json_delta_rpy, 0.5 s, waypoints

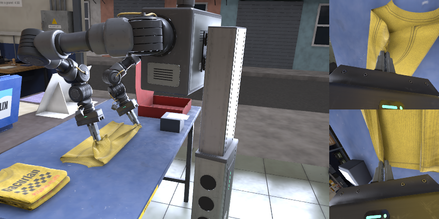R 400 -237 833, -55 -8 -83, 82 13 -55, 5. L 382 115 871, -32 -5 -94, 93 15 -33, 3. Base. Camera -332 968 1331, 40 -87 -28, -90 -43 4

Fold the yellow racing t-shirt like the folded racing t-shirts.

{"right": {"position": {"x": 8.8, "y": 1.2, "z": -5.9}, "rotation": {"roll": -0.7, "pitch": 3.6, "yaw": -0.1}, "grip": 0.06}, "left": {"position": {"x": 20.5, "y": 3.8, "z": -26.1}, "rotation": {"roll": -0.5, "pitch": 1.8, "yaw": 0.0}, "grip": 0.01}}
